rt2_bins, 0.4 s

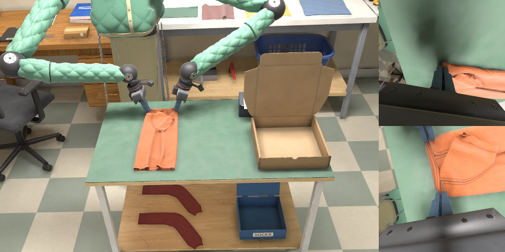R 504 131 27, 9 34 -94, 100 0 9, 4. L 504 272 28, 8 -34 -94, 100 0 9, 3. Base. Camera 2073 377 1165, -78 -2 -62, 0 100 -4

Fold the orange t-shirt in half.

0 141 127 158 128 128 128 255 141 127 158 128 128 128 255 128 128 128
